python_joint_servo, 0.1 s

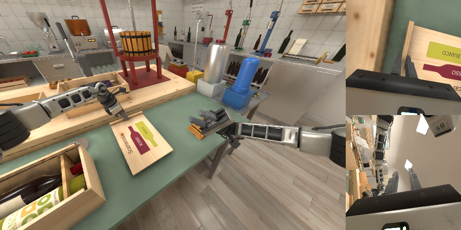R joints 71 41 -103 83 -151 -86 -54, 400 -69 225, -31 77 55, -11 -61 79, 28. L joints 77 38 -83 55 -84 66 -40, 615 268 38, 22 -29 -93, -80 -60 0, 11. Torso joints 409. Base. Camera 126 1 453, 78 1 -63, 1 -100 0
right.servo_j([1.245, 0.710, -1.798, 1.442, -2.644, -1.508, -0.950])
right.gripper.move(0.028)
left.servo_j([1.343, 0.672, -1.453, 0.967, -1.464, 1.151, -0.694])
left.gripper.move(0.011)
torso.move(0.409)
base.move(0.000, 0.000, 0.000)

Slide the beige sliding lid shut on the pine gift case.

right.servo_j([1.245, 0.712, -1.798, 1.444, -2.644, -1.508, -0.951])
left.servo_j([1.365, 0.682, -1.451, 0.987, -1.465, 1.174, -0.679])
left.gripper.move(0.000)
